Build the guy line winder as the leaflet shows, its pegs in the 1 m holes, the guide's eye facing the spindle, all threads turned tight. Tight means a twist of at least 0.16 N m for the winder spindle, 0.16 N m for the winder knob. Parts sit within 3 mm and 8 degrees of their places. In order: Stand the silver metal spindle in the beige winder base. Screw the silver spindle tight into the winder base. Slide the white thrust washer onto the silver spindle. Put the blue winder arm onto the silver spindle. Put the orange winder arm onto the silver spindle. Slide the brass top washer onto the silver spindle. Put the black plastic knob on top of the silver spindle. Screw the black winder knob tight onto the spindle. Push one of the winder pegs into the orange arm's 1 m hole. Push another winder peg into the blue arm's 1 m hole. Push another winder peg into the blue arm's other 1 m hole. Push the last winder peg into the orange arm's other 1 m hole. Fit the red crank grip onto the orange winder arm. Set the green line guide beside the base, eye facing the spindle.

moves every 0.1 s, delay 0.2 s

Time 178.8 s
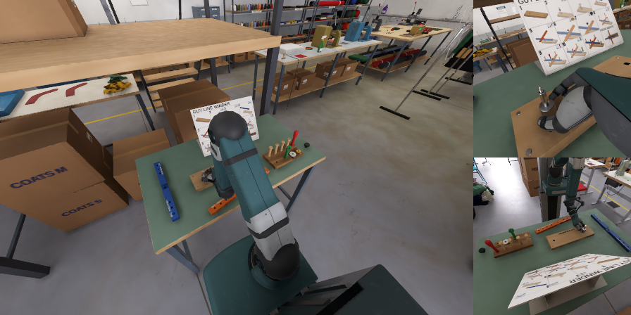C547 R453680385423559524530500595024t514520624i515574625m507544569e493565335 E475547

hold
R504495498m500500501
R509488497500501500500
R514480495500502500500
R517475495500503500500
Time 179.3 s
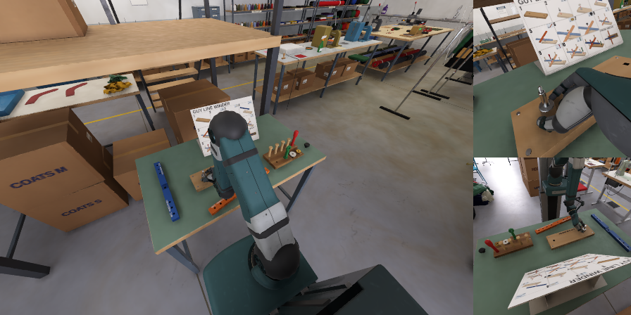C547 R455679385423559524530500595024t515520624i515574626m506543574e494562333 E475547

R520471503500505500500
R521469513500506500500
R521469523500507500500
R521469530500507500500
R521469534500507500500
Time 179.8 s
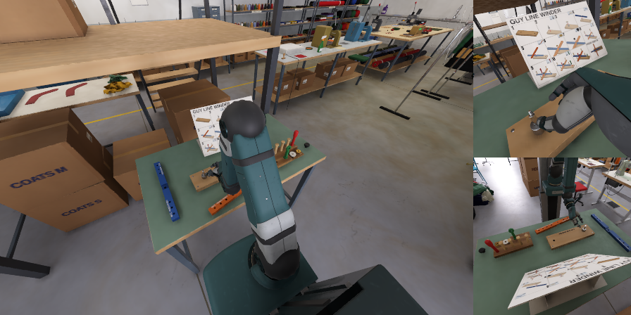C547 R465664387425559531538500592024t515520624i515574626m506543574e505550323 E475547

R521470534500507500500
R520473531500506500500
R517476526500505499500
R513482519501504500500
R509489512
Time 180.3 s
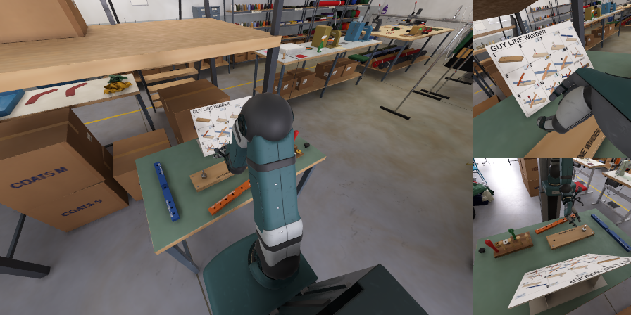C547 R475648405429559539549501587024t515520624i515574626m506543574e513544315 E475547

R505495506500501500500
hold
hold
hold
B498500497
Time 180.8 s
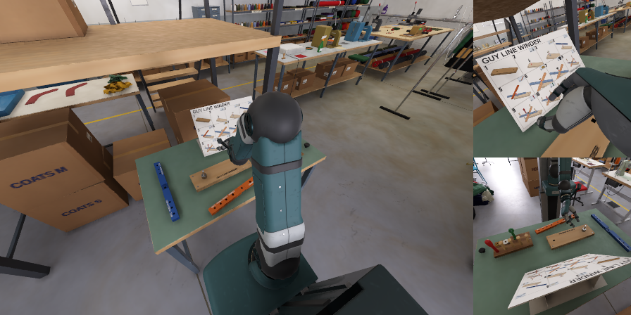C547 R478644409431559542552500586024t515520624i515574626m506543574e515543314 E475547

B492500489
B483500476
R502499499 B474501461
B467502447
R501500500500500500500 B460503438
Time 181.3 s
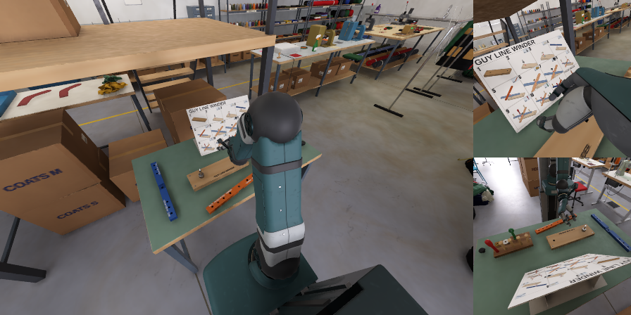C547 R478644409431559542552500585024t515520624i515574626m506543574e515543314 E475547

B454503432
R501499499 B449504426
B445505421
B443505419
B443505421
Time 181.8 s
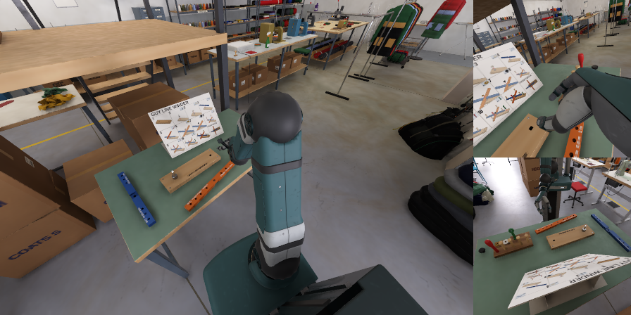C547 R478644409431559542552500585024t515520624i515574626m506543574e515543314 E475547

B445505422
B448505427
B452504434
B457504444
B463503452
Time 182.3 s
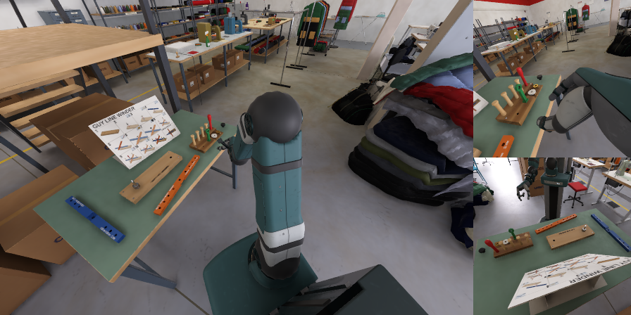C547 R478644409431559542552500585024t515520624i515574626m506543574e514543314 E475547

B470503463
R499500501 B479502474
B488502487
R498501501 B497502495
B506501494
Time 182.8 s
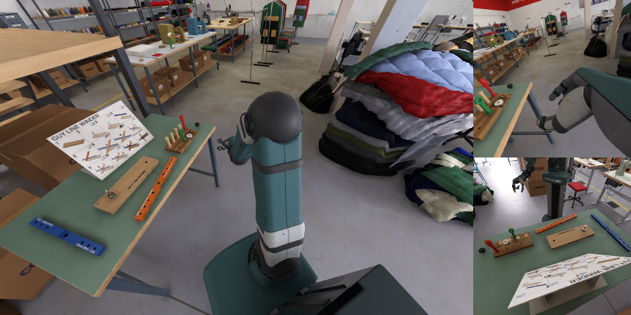C547 R478644410431559542552500586024t515520624i515574626m506543574e514543314 E475547

B516501486
B524501475
R500501502 B532500465
R501500501 B540499457
B547499453
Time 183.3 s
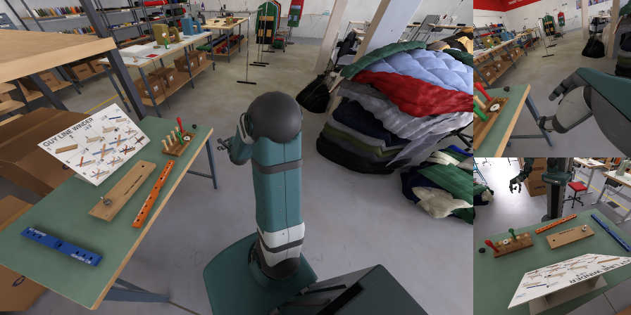C547 R478644410431559542552500586024t515520624i515574626m506543574e515543315 E475547

B553498448
B559497442
R501501501 B563496439
B566496437
B568495437
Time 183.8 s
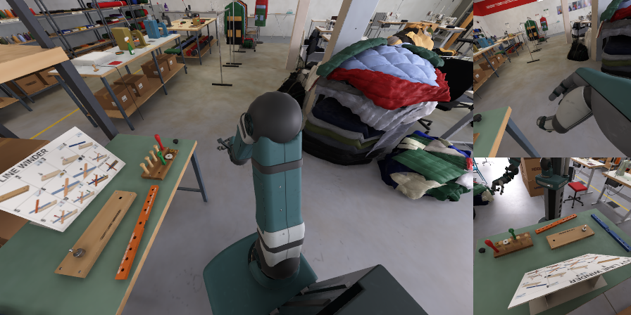C547 R478644410431559542552500585024t515520624i515574626m506543574e515543314 E475547

B570495436
B571495437
B570495439
B567495442
B564495446
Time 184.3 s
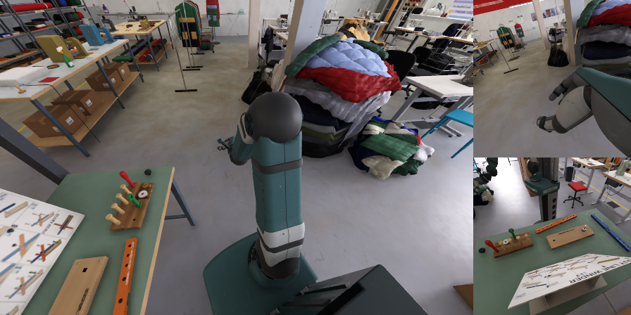C547 R478644409431559542552500585024t515520624i515574626m506543574e515543314 E475547

B560496451
B555496456
R500499499 B548497461
B541497468
B533498475
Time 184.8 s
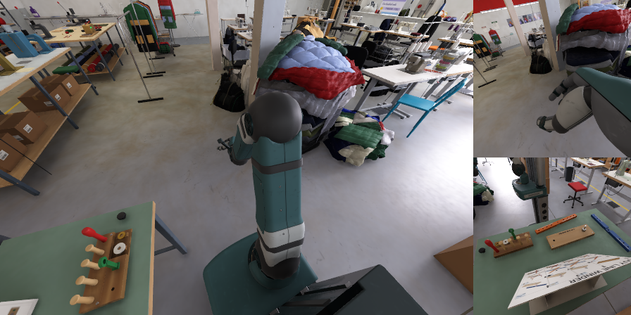C547 R478645409431559542552500585024t515520624i515574626m506543574e515543314 E475547

B525498482
B517498488
R500499498 B508499494
B502499501
B499499506
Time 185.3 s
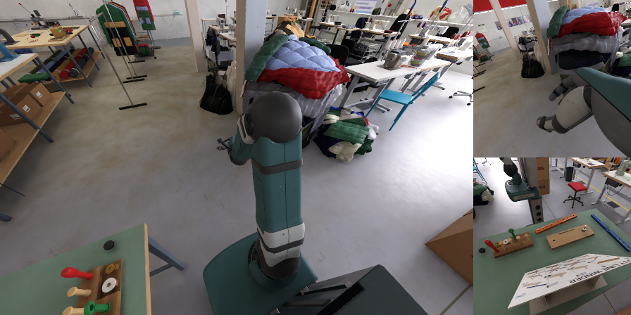C547 R478645409431559542552500586024t515520624i515574626m506543574e515543313 E475547

B499499513
B500499520
B500499527
R499500500 B500499535
B500499542
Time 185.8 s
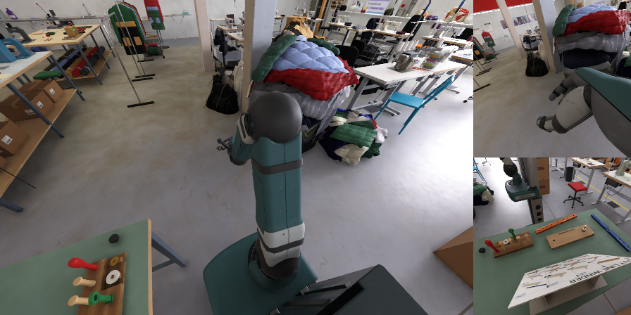C547 R478644409431559542552500586024t515520624i515574626m506543574e515543314 E475547

B500499548
B500499554
B500499559
R499500500 B501499564
B501499568
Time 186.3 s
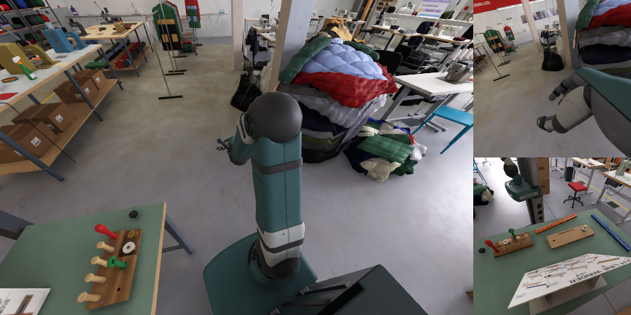C547 R478644409431559542552500586024t515520624i515574626m506543574e514543314 E475547

R499500500500500500500 B500499572
B500498576
B501498578
B501498581
B501498583
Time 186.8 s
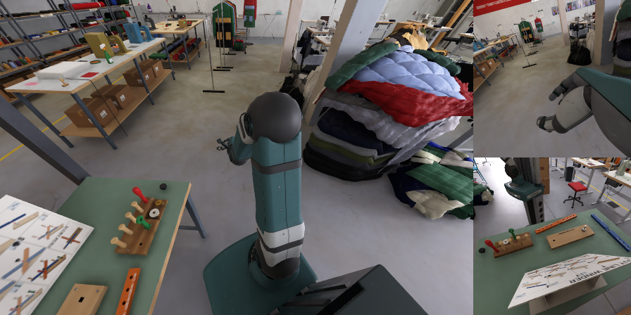C547 R477644409431559542551500586024t515520624i515574626m506543574e514543314 E475547

B501498584
B501498583
B501498583
B501498583
B501498582
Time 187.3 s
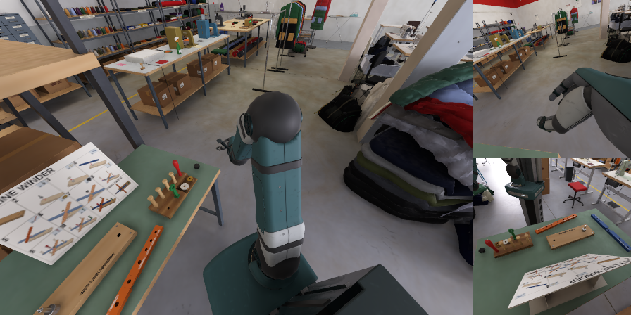C547 R477644409431559541552500586024t515520624i515574626m506543574e514543314 E475547

B501498579
B501498577
B502498573
B502498569
B502497567
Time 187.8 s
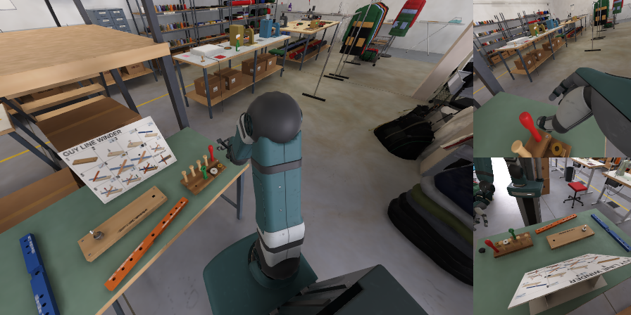C547 R477644409431559542552500586024t515520624i515574626m506543574e514543314 E475547

B502497562
B503497555
B503497550
B502497546
R501500500 B501497539
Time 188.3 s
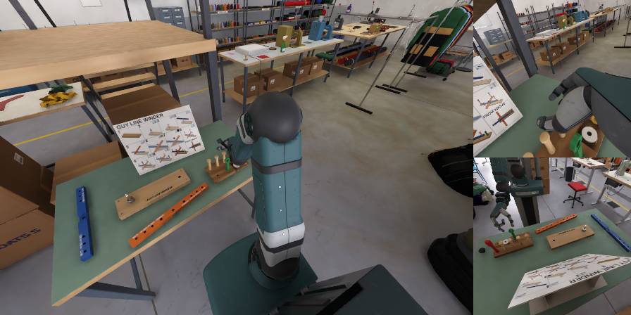C547 R477644409431559541552500586024t515520624i515574626m506543574e514543314 E475547

B501497531
B502497524
B502497518
R500500500 B501497512
hold
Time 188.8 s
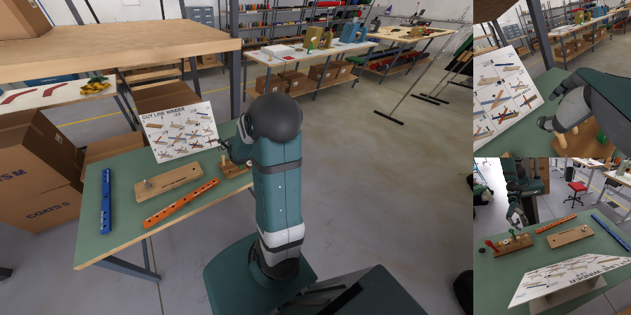C547 R478644409431559542552500586024t515520624i515574626m506543574e515543314 E475547

R501499500
hold
hold
hold
B498500499
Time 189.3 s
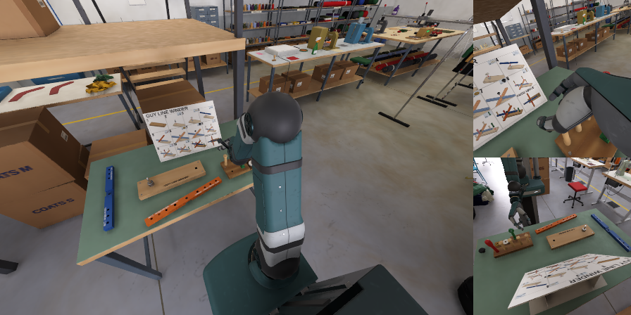C547 R478644409431559542552500586024t515520624i515574626m506543574e515543314 E475547

B489500490
B475501476
R502498498 B464501461
B463502458
R501500500500500500500 B474502466
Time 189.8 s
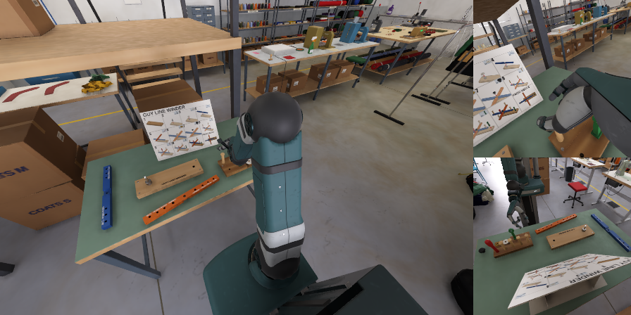C547 R478644409431559542552500586024t515520624i515574626m506543574e515543314 E475547

B492501479
R498502503 B511501486
R498502502 B528501485
B538501481
B538501480
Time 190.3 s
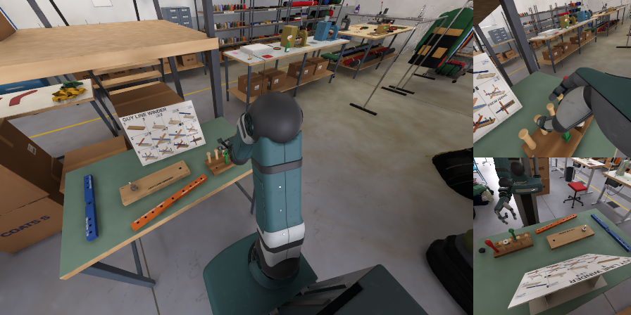C547 R478644410431559542552500586024t515520624i515574626m506543574e514543315 E475547

B528501484
R501498498 B513501492
hold
hold
hold
